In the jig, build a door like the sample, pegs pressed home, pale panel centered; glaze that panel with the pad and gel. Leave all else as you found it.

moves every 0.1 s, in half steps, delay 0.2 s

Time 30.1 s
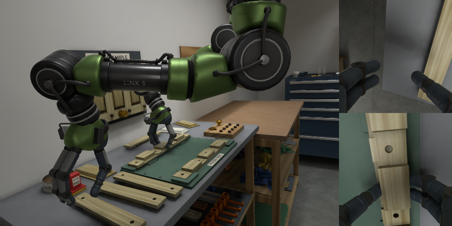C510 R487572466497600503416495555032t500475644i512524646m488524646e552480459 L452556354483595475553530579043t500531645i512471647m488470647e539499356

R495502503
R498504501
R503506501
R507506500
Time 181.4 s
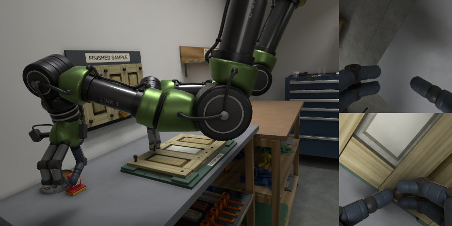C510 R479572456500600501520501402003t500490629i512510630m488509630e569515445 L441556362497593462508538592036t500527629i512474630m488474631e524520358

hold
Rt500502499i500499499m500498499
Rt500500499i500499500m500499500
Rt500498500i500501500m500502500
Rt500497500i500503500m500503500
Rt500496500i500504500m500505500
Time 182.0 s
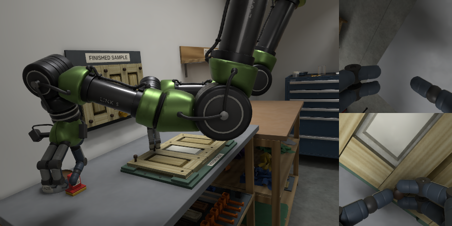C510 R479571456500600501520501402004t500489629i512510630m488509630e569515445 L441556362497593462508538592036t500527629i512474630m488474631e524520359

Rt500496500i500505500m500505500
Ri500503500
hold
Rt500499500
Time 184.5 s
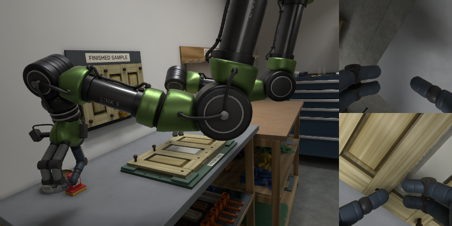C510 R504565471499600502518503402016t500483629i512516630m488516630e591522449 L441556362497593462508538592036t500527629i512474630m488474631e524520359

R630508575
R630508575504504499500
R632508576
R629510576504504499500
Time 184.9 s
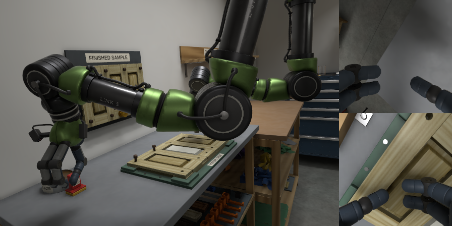C510 R527566484499600504516504401016t500483629i512516630m488516630e612523448 L441556362497593462508538592036t500527629i512474630m488474631e524520359

R630510575
R629510576504504499500
R624512572503504501500
R602522557503504501500
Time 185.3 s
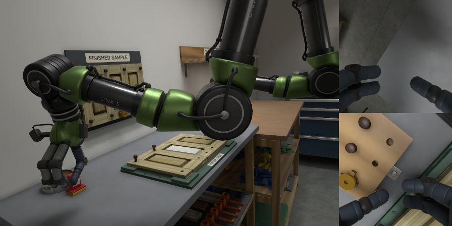C510 R552568500499600505514505401016t500483629i512516630m488516630e630520437 L441556362497593462508538592036t500527629i512474630m488474631e524520359

R575532542
R541538523
R518536512
R504524502
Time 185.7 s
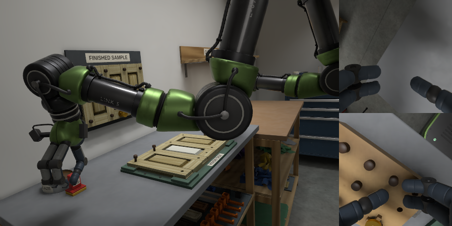C510 R566572508498600506512506401016t500483629i512516630m488516630e631518428 L441556362497593462508538592036t500527629i512474630m488474631e524520359

hold
Ri500500501
hold
Rm500501501
Rt500504500i500497501m500497501
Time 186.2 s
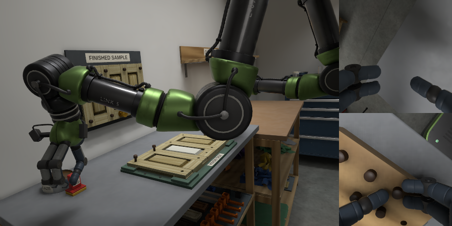C510 R567576508499600507512507401015t500483629i512516630m488516630e631518427 L441556362497593462508538592036t500527629i512474630m488474631e524520359

Ri500496501m500496501
R503502498t500504501i500496501
Rt500504500i500496500m500495500
Rt500505500i500495500m500495500
Rt500503500i500495500m500495500
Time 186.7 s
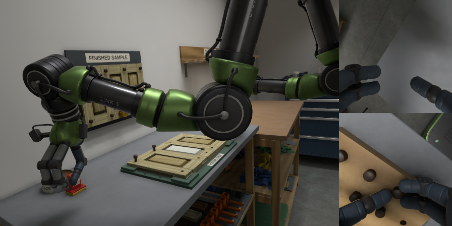C510 R567576508499600507512507401007t500487629i512512630m488512630e631518426 L441556362497593462508538592036t500527629i512474630m488474631e524520359

Rt500501500i500500499m500500499
Rt500502498i500499499m500499499
Rt500504497i500498498m500498498
hold
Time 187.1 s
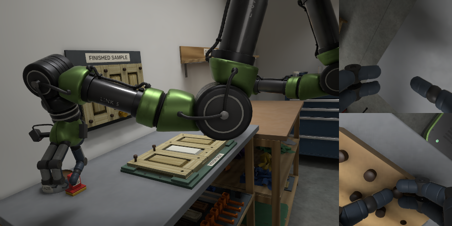C510 R567576508499600507512507401004t500489630i512510631m488510631e631518426 L441556362497593462508538592036t500527629i512474630m488474631e524520359

Rm500497499
hold
R502500499
hold
hold
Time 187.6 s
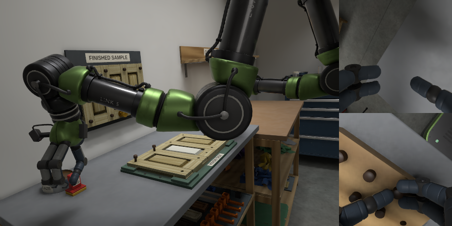C510 R567576508499600507512507401004t500489629i512510630m488510630e631518426 L441556362497593462508538592036t500527629i512474630m488474631e524520359

hold
R503500501
R503498501
hold
Rt500503499
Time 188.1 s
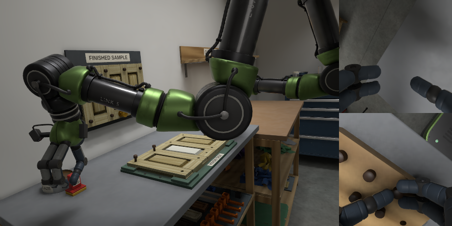C510 R567576508499600507512507401004t500489629i512510630m488510630e631518426 L441556362497593462508538592036t500527629i512474630m488474631e524520359

Rt500502500m500498499
hold
Rt500502499
Ri500499500
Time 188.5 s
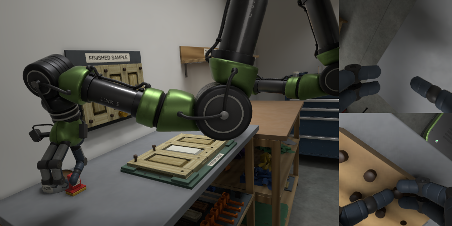C510 R567576508499600507512507401004t500489629i512510630m488510630e631518426 L441556362497593462508538592036t500527629i512474630m488474631e524520359

hold
hold
R500498500
R500496500
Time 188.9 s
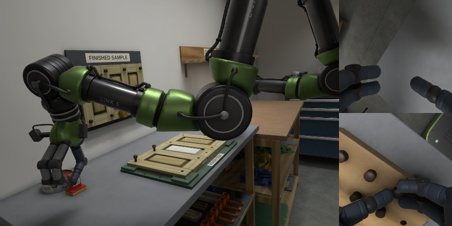C510 R567576508499600507512507401004t500489629i512510630m488510631e631518426 L441556362497593462508538592036t500527629i512474630m488474631e524520359

R500492500
R502490499
R502486499
R502488499
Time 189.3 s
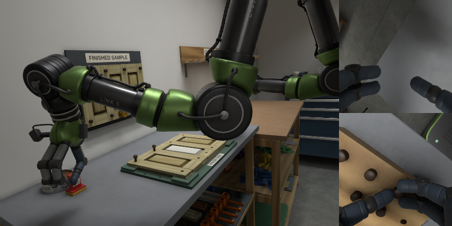C510 R567575508499600507512507401004t500489629i512510630m488510631e631518427 L441556362497593462508538592036t500527629i512474630m488474631e524520359

R503488501
hold
hold
hold
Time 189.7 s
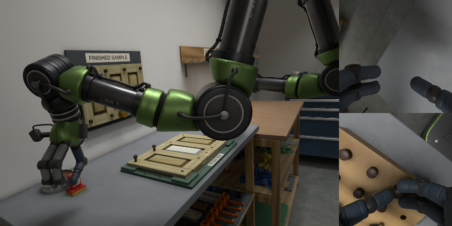C510 R567573508499600507512507401004t500489629i512510630m488510631e631518427 L441556362497593462508538592036t500527629i512474630m488474631e524520359

R502494499
R502490499
R502486499497500499500
R500486500492500498500
R498488504
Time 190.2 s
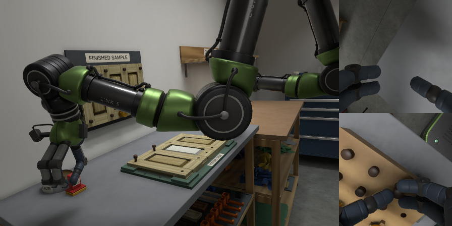C510 R567572508499600507512507401004t500489629i512510630m488510631e631518426 L441556362497593462508538592036t500527629i512474630m488474631e524520359

R494492506
R493498507
R492502505
R495506503
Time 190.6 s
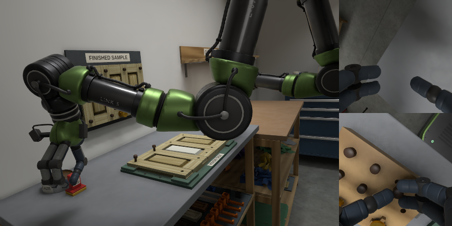C510 R566570509499600503512503401004t500489629i512510630m488510631e629519428 L441556362497593462508538592036t500527629i512474630m488474631e524520359

R498508501
R500510500i500498498m500497498
R503510501
R503508501
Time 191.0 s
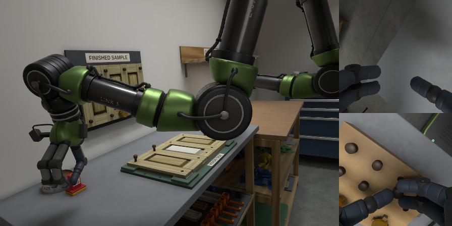C510 R565571510500600503512503401004t500489629i512510630m488510631e628519429 L441556362497593462508538592036t500527629i512474630m488474631e524520359

R503508501
Ri500498500
R502502499t500503499
R502484499t500504498i500497500
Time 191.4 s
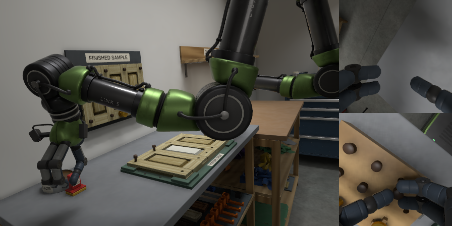C510 R565572510500600503512503401003t500489629i512510629m488509629e628519429 L441556362497593462508538592036t500527629i512474630m488474631e524520359

R498466497i500497499m500499500
R472454487i500496498m500498500
R444456472
R407470456
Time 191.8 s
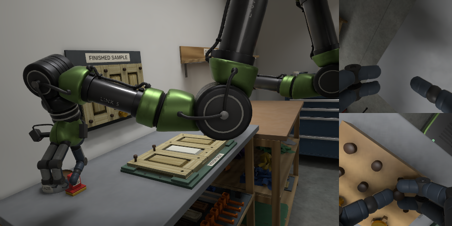C510 R565570509499600503512503401003t500490629i512510630m488509629e628519429 L441556362497593462508538592036t500527629i512474630m488474631e524520359

R384486444
R371496439497500499500
R367498436
R367498436
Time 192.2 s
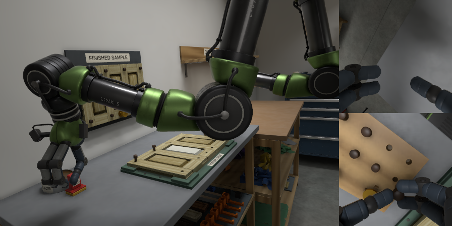C510 R551565503500600503512503401002t500490629i512510630m488509630e626521438 L441556362497593462508538592036t500527629i512474630m488474631e524520359

R366498435
R366498435
R367498436497500502500
R370498437
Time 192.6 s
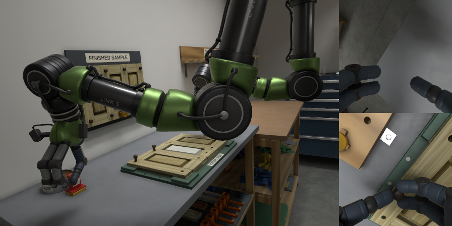C510 R525565491500600503512503401002t500490629i512510630m488509630e606523449 L441556362497593462508538592036t500527629i512474630m488474631e524520359

R378498442
R398500450
R424504464
R458504480
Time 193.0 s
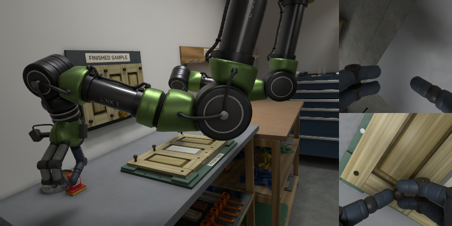C510 R502565480500600502512502401002t500490629i512510630m488509630e587521451 L441556362497593462508538592036t500527629i512474630m488474631e524520359

hold
hold
hold
R506510506
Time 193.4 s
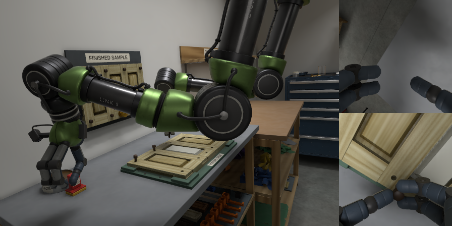C510 R494565476500600501512501401002t500490629i512510630m488509630e582519451 L441556362497593462508538592036t500527629i512474630m488474631e524520358

R505520508
R507524510
R504522507t500503499i500495497
R503516505
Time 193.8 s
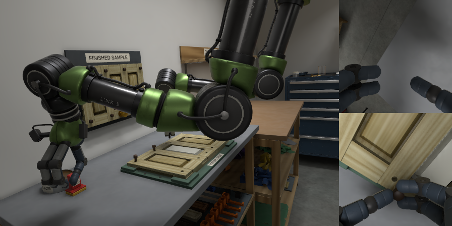C510 R494568477500600501512501401002t500490629i512510630m488509630e583520451 L441556362497593462508538592036t500527629i512474630m488474631e524520358

R501512502
R503508501
R503508501
R503508501
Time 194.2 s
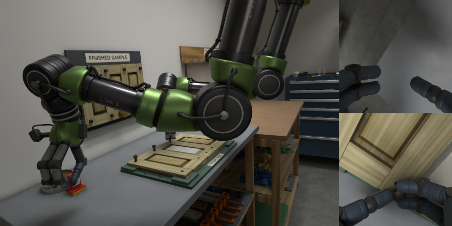C510 R494571478500600501512501401002t500489629i512509630m488508630e583520451 L441556362497593462508538592036t500527629i512474630m488474631e524520358

R503508501
hold
hold
hold
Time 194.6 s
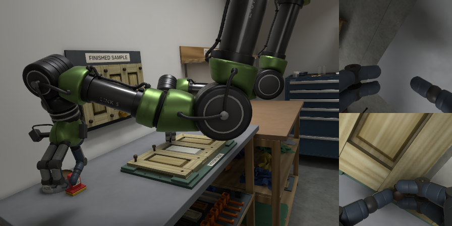C510 R494572478500600501512501401002t500489629i512509630m488508630e583520451 L441556362497593462508538592036t500527629i512474630m488474631e524520359

Rt500503498i500497498
Rt500501500i500499500m500499500
Rt500499500i500501500m500501500
Rt500498500i500502500m500502500
Rt500496500i500503500m500504500
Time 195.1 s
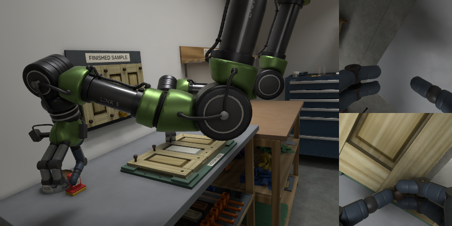C510 R494572478500600501512501401003t500489629i512510630m488509630e583520451 L441556362497593462508538592036t500527629i512474630m488474631e524520359

Rt500495500i500504500m500505500
Ri500505500m500506500
Ri500503500
R503496501
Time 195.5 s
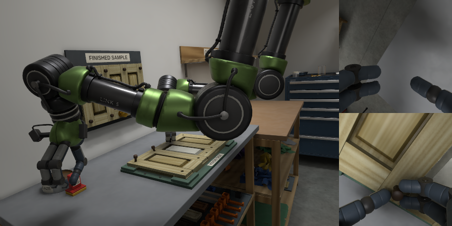C510 R494572478500600501512501401013t500484630i512514630m488514630e583520451 L441556362497593462508538592036t500527629i512474630m488474631e524520359

R503478501
R509460503
R540456521500496500500
R579468544502492499500m500500501
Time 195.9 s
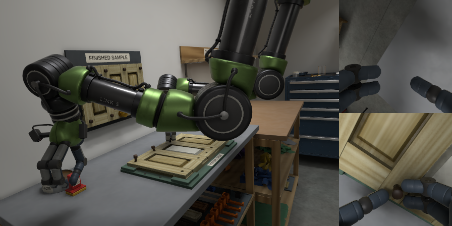C510 R494570478499600501512501401015t500483630i512516630m488516630e583520451 L441556362497593462508538592036t500527629i512474630m488474631e524520359

R616488563503488501500
R632500574503484501500
R642508577504484499500
R640510578504484499500
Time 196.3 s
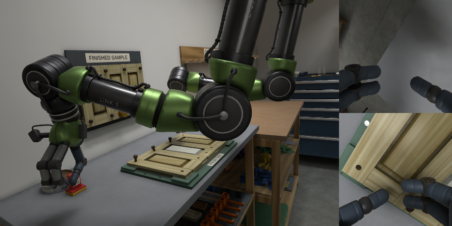C510 R508566485499600502517502401016t500483630i512516630m488516631e593522451 L441556362497593462508538592036t500527629i512474630m488474631e524520358

R640512575506484501500
R639512576506484501500
R640510575506484501500
R635512574504486499500
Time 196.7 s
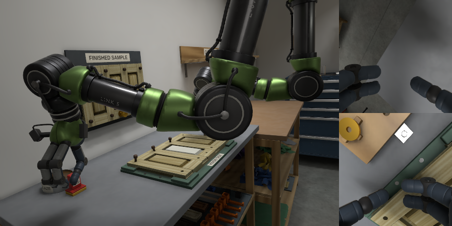C510 R532568499499600504527504404016t500483630i512516630m488516631e614523447 L441556362497593462508538592036t500527629i512474630m488474631e524520359

R614520561503488501500
R587532548503490501500
R551538526
R525538512
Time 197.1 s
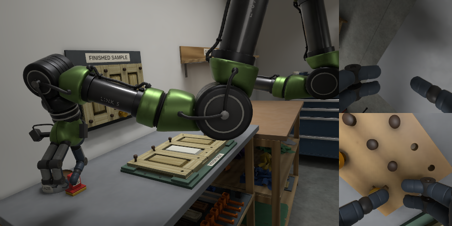C510 R554570511497600505535506406016t500483630i512516630m488516631e625521435 L441556362497593462508538592036t500527629i512474630m488474631e524520359

R507526503
hold
R502504499
hold
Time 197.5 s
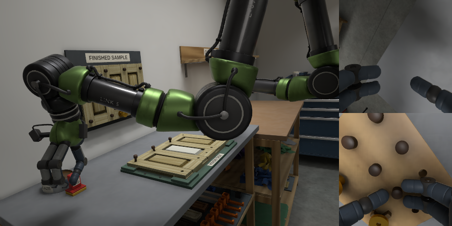C510 R558576514497600506537507407015t500483629i512516630m488516630e625520431 L441556362497593462508538592036t500527629i512474630m488474631e524520359

Ri500501501
Rt500504500i500497501m500496501
Rt500505500i500496500
R502502499t500505500i500495500m500495500
Rt500505500i500495500m500495500
Rt500505500i500496500m500495500
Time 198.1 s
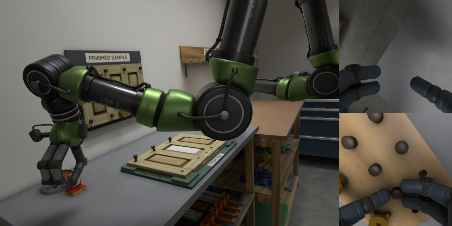C510 R558576514497600506537507407010t500486629i512514630m488513630e625520431 L441556362497593462508538592036t500527629i512474630m488474631e524520359

Rt500499500i500498500m500501500
Rt500501499i500500499m500499499
Rt500503497i500498498m500497498
Rt500504498
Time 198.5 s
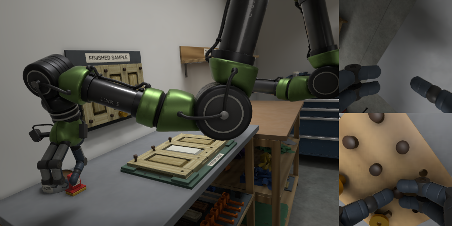C510 R558576514497600506537507407005t500489629i512510631m488511631e625520431 L441556362497593462508538592036t500527629i512474630m488474631e524520359

hold
hold
hold
R502500499
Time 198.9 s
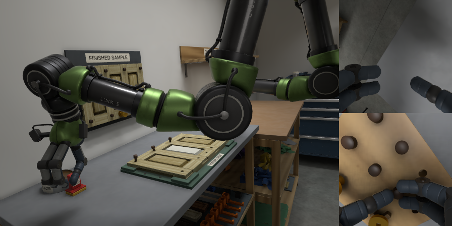C510 R558576514497600506537507407004t500489629i512510630m488511630e625520431 L441556362497593462508538592036t500527629i512474630m488474631e524520359

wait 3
R500498500
hold
hold
R503498501
hold
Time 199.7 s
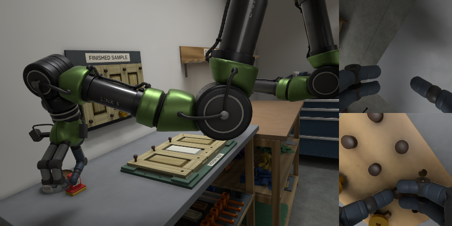C510 R558576514498600506537506407004t500489629i512510630m488511630e625520431 L441556362497593462508538592036t500527629i512474630m488474631e524520359

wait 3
R500498500
R500496500
R502492499
R502490499
R502486499
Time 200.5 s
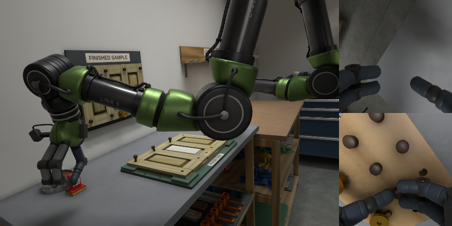C510 R558575514498600506537506407004t500489629i512510630m488511630e625520431 L441556362497593462508538592036t500527629i512474630m488474631e524520359

R502486499
R503488501
R503494501
hold
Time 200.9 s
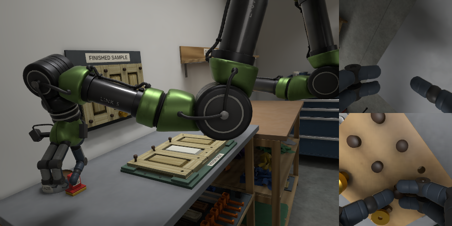C510 R558573514497600506537507407004t500490629i512510630m488511630e625520431 L441556362497593462508538592036t500527629i512474630m488474631e524520359

hold
R502494499
R502490499
R502486499496500498500
R500486500493500497500
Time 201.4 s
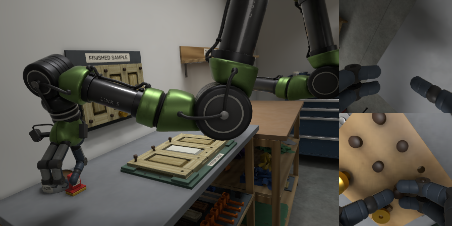C510 R558572514497600506537506407004t500490629i512510630m488511630e625520431 L441556362497593462508538592036t500527629i512474630m488474631e524520359

R498488504
R494492506
R492498505
R492500505
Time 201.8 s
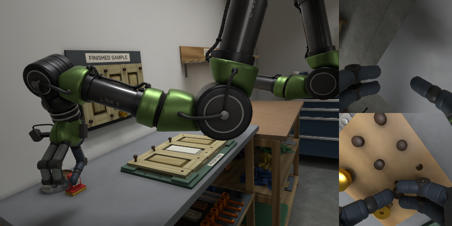C510 R558570514499600503537503407004t500490629i512510630m488511630e623521433 L441556362497593462508538592036t500527629i512474630m488474631e524520359

R495506503
R498508501m500496498
R502510499
R502510499
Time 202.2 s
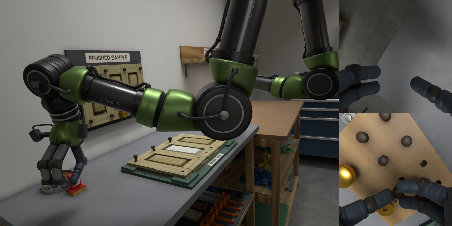C510 R556571515499600503537503407004t500490629i512510630m488511630e622521434 L441556362497593462508538592036t500527629i512474630m488474631e524520359

R503508501
R503508501
hold
R502504499
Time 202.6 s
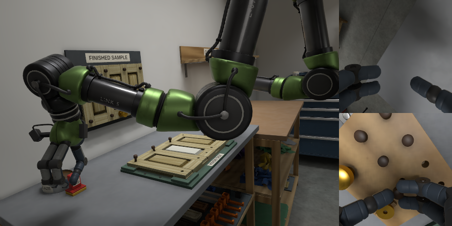C510 R556572515499600503537503407003t500490629i512510629m488510630e622521434 L441556362497593462508538592036t500527629i512474630m488474631e524520359

R502488499
R498470497
R476456489
R446456480
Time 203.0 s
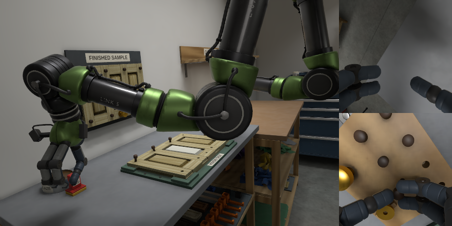C510 R556571515499600503537503407003t500490628i512510629m488510630e622521434 L441556362497593462508538592036t500527629i512474630m488474631e524520359

R409468467497500499500
R383484457
R368494453
R364498450
